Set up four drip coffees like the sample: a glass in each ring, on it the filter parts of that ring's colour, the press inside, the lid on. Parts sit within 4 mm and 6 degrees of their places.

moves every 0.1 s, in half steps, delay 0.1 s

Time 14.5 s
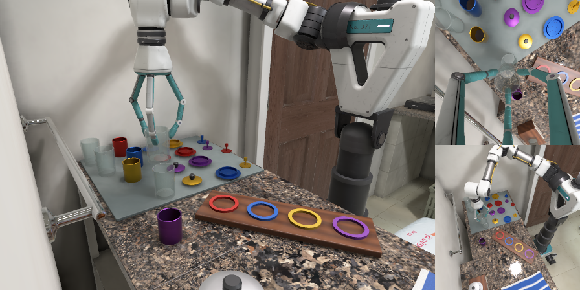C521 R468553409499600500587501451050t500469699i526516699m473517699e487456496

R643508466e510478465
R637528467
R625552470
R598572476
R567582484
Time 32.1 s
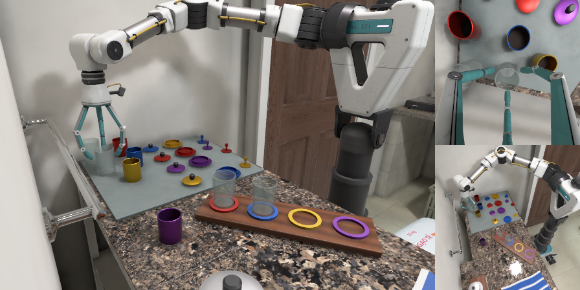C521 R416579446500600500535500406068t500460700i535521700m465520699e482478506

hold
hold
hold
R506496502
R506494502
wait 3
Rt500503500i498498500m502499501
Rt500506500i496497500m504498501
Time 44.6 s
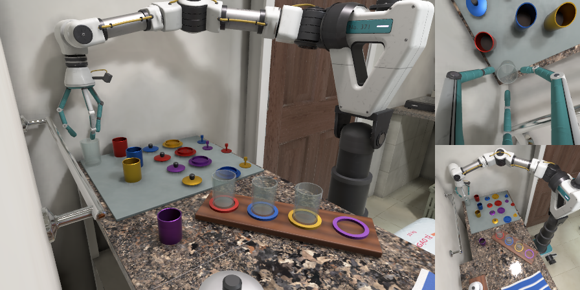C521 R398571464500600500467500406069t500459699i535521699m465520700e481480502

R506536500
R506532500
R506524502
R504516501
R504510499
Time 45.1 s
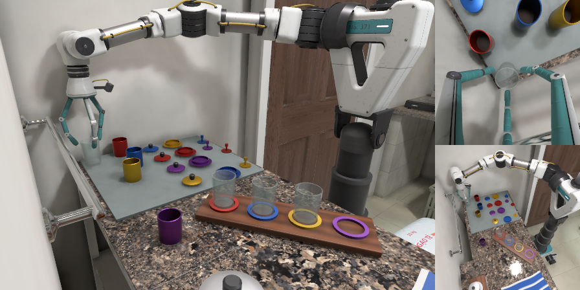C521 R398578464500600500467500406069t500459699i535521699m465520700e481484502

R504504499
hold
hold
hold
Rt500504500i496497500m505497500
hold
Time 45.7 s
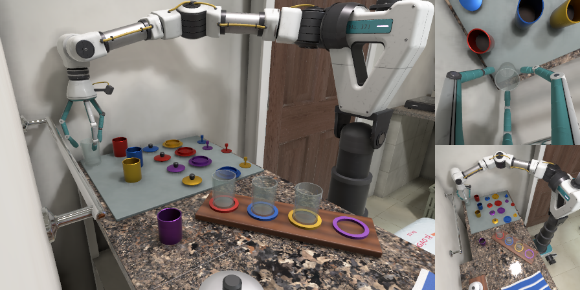C521 R398579464500600500467500406069t500459699i535521699m465520700e481485501

Rt500505500i496497500
Rt500504500i496498500m505497499
Rt500504500i496498500m505497499
Rt500504500i496498500m504498500
Rt500499500i499500500m499500500
Rt500505499i492496498m508496498
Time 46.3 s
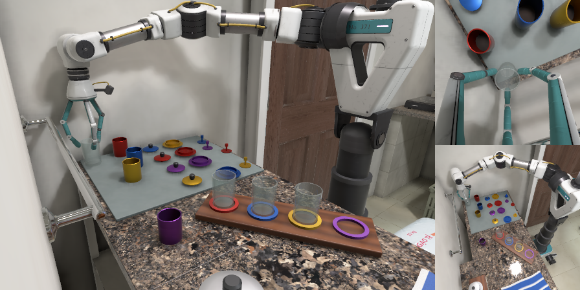C521 R398579464500600500467500406055t500466699i529517700m471516700e481485502

Rt500512498i484491496m516491496
Rt500517496i478487494m522488494
R506488500m521488494
R506478500
R514456494e500480500
R528434483i479487494e503462511
R549422466
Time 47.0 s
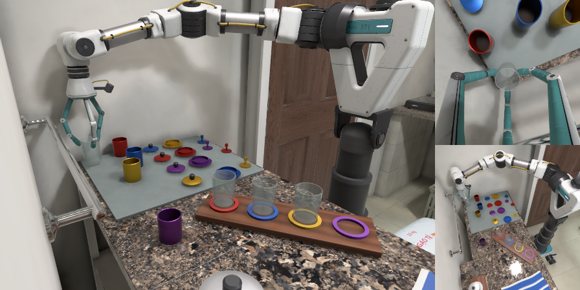C521 R398577464500600500467500406051t500468699i527517699m474515699e481484502

R576422447500498500500i481484494m518490495
R597434432
R611446424e511458532
R619458420500498500500e512460524
R621468420e510466515
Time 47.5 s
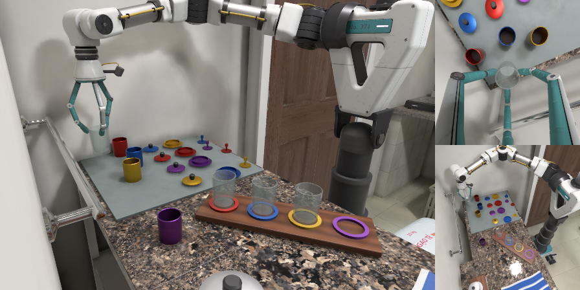C521 R412563453500600500467500405051t500467699i528517699m474515699e483472511

R623474421501498498500e508472507
R624476423501498498500e508474502
R624476423i481484494e506476495
R626474424498496499500e505476491
R627476426e504476485
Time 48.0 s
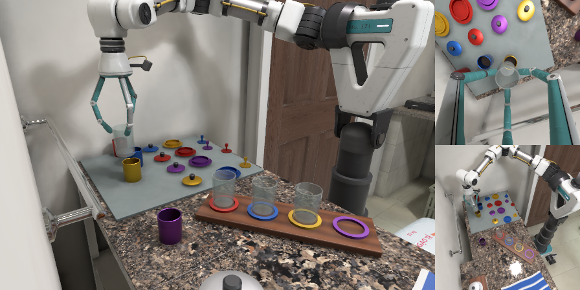C521 R437558437499600501469500405051t500467699i528517699m474515699e486465513

R627474428e504476478
R628476431501498498500e504476472
R628476431i481483494m518491495e504474466
R630476433501498498500e505474462
R631476434e506472456
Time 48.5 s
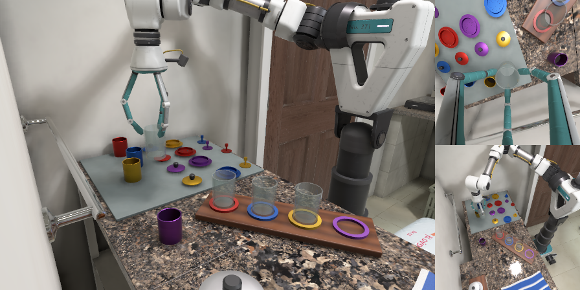C521 R462554422499600500470500405051t500467699i529517700m475515699e487459508

R631476436499498498500e508472452
R630476438i479485493m515490495e509472448
R632476438500496500500e512468445
R634478441e514468437
R635476443500496500500e517468434
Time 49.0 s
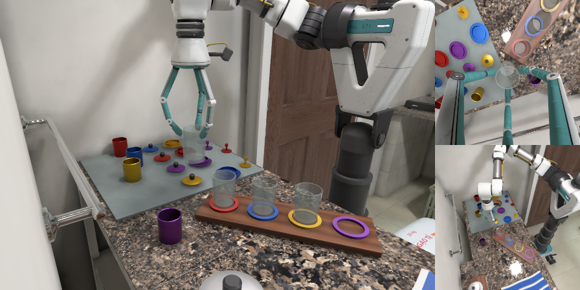C521 R489549408500600500472500404051t500467699i529516700m476515699e489452496

R635476443e520470431
R636476446e525470428
R636478448501498498500e527470427
R635476450e532468424
R637476450e537470421
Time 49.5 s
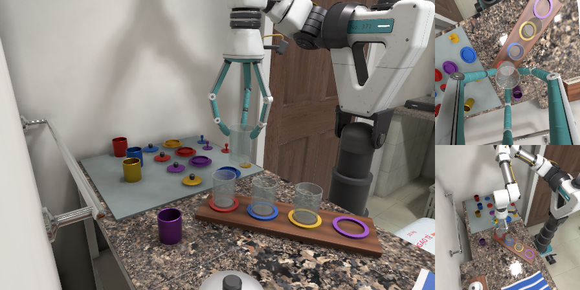C521 R516545397499600500473500404051t500467699i529516700m476515699e494445480

R639478453498498499500e544470421
R638480455e548472420
R639484457498496499500e551476417
R639494457t501516497i479484493m514490496e555484412
R634516460501498498500e556494408
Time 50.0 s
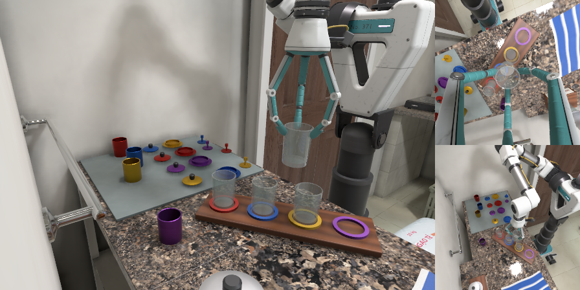C521 R544541386499600500475500403051t500467699i529516700m476515699e503438462

R627544464501498498500e556508406
R611574470e550522406
R588600477e542536412
R563612485
R540612493
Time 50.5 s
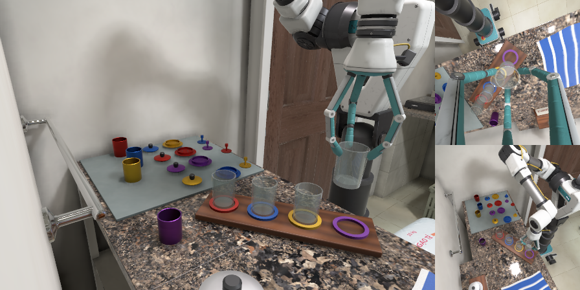C521 R568551379500600500476500403051t500467699i529516700m475514699e515439442

R521592498
R510568501t501517496m513491496
R506544502
R504528499
R504516501
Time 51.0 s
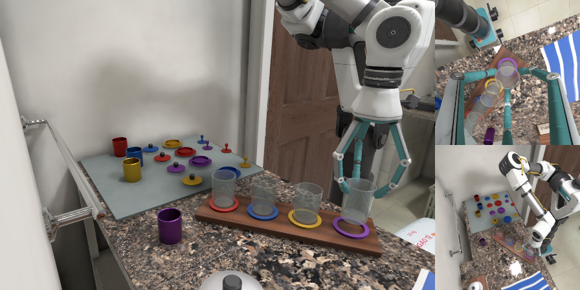C521 R573570378500600500476500403051t500467699i529516700m475514699e518448433

hold
hold
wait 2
R502498499
R501498498
R501500498
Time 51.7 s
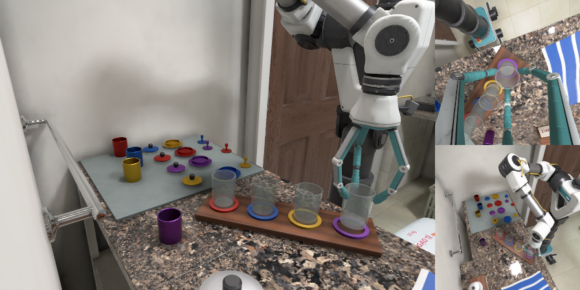C521 R573572378500600500476500403051t500467699i529516700m475514699e518449432

hold
Rt501516496i479483492m512491496
hold
hold
R500504500
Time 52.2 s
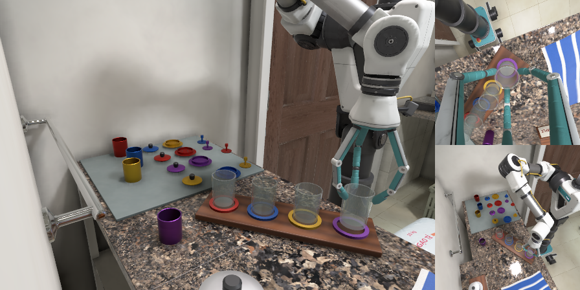C521 R573572378500600500476500403051t500466699i528516699m474514699e518449432

R498510499499502502500e503500497
R498514499e503500497
R500514500
R502510501
R504508501
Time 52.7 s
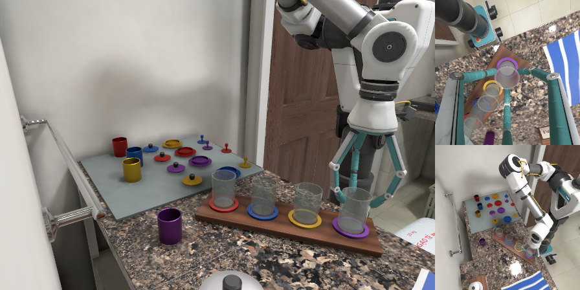C521 R572575378500600500475500403051t500466699i528516699m474513699e518449431

hold
Rt501517496i481483493m513493496
hold
R502498499
hold
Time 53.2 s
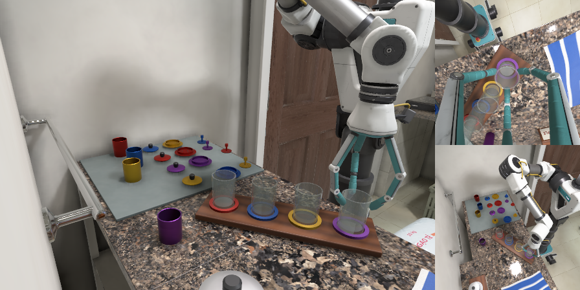C521 R572576378500600500475500403051t500466699i528515699m475514699e519450430

hold
Rt501509498i490491497m506496498
Rt500499500i500500501m500500501
Ri501500500m499500500
Rt500499500i501501500m499501500
Rt500499500i501501500m498501500
Rt500498500i502501500m498502500
Rt500494500i505503500m493505500
Rm493505500
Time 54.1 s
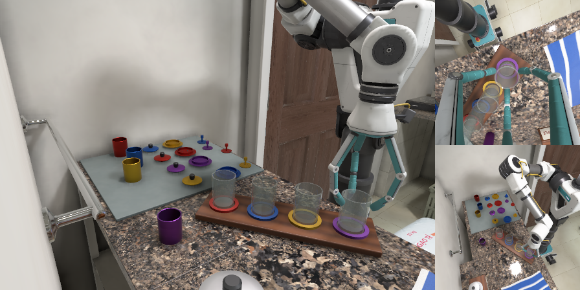C521 R572575378500600500475500403057t500463699i531517700m472515699e519450430

Rt500497501
Rt500501501
R502494501
R502484501t500501500
R499464504
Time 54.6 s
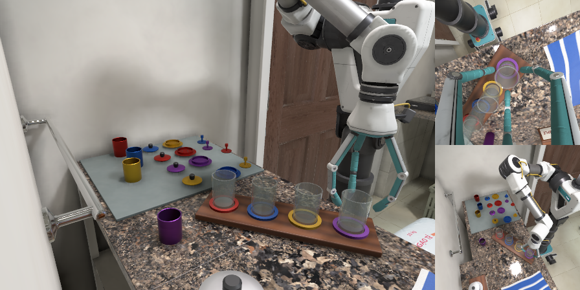C521 R572575378500600500475500403068t500459700i535520700m465520699e519450430

R495442509
R477436529
R450448556e455462577
R427466579501500498500e441468597
R413482593e435476608
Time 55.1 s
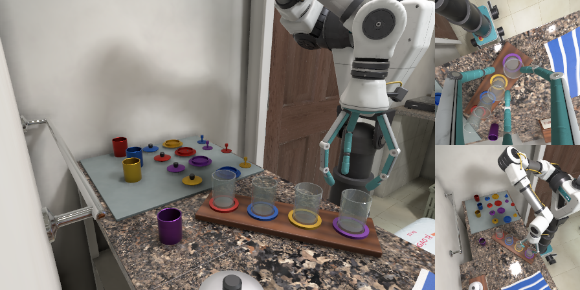C521 R567565383500600499475499403068t500459700i535520700m465520699e515444438

R415490592
R426494583
R442494564
R459496547
R478498527
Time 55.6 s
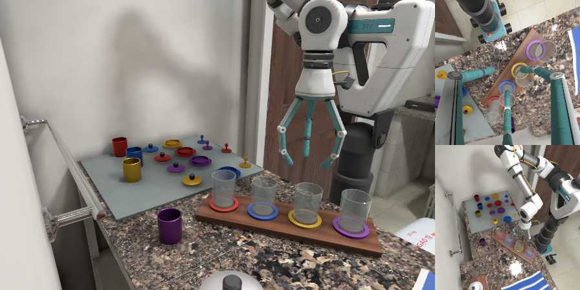C521 R551563401501600499475499403068t500459700i535520700m465520699e503441460

hold
hold
R502498501
hold
hold
hold
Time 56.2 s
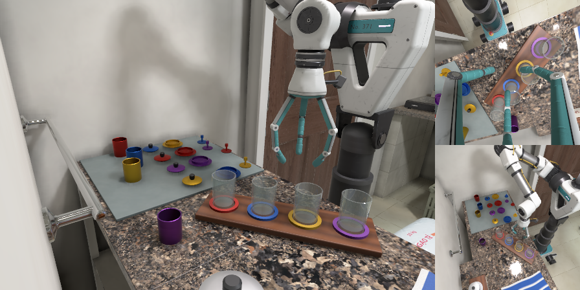C521 R548563403501600500475500403068t500459700i535520700m465520699e501441464

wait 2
R502498501 B499501500
R499498502 B499502500
R497498503 B499503500
R494498505 B498504500
R490498505 B497505500
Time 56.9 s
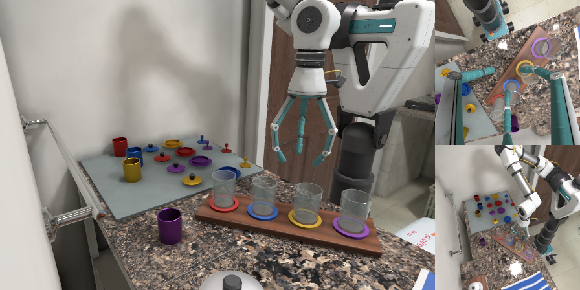C521 R548563403501600500475500403068t500459700i535520700m465520699e501441464

R490498507 B497506500
R487498509 B497507500
R483500510 B497508500
R480498511e492498527 B496509500
R480498513 B495510500
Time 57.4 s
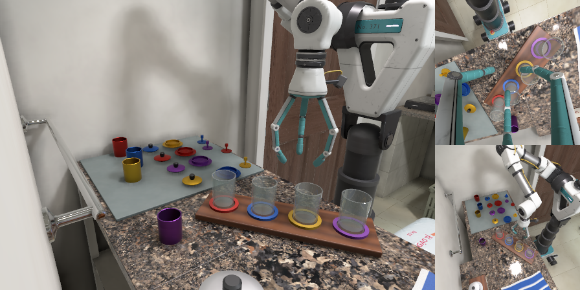C521 R549563403501600500475500403068t500459700i535520700m465520699e503441465

R479498515 B495511500
R477498514 B495512500
R473498515 B495512500
R470498516 B494512500
R470498518 B494513500
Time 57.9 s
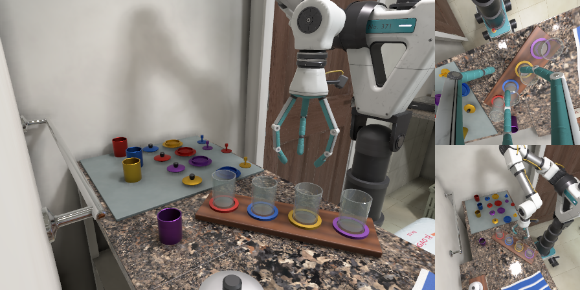C521 R549563403501600500475500403068t500459700i535520700m465520699e507441467

R469498520 B494514500
R469498520 B494515500
R467500520 B493515500
R467498522 B493515500
R467498522e492504543 B493515500
